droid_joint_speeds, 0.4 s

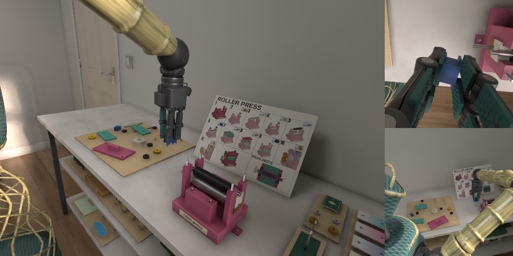R joints 133 39 36 101 -60 -64 20, 757 -282 203, 0 1 -100, 33 -94 -1, 21. Torso joints 617. Base. Camera 634 -856 442, 30 89 -35, 95 -29 7

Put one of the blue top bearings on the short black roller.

[-0.18, 0.09, 0.03, -0.41, 0.00, -0.12, -0.79, 0.93, 0.000, 0.000, 0.000, 0.000]
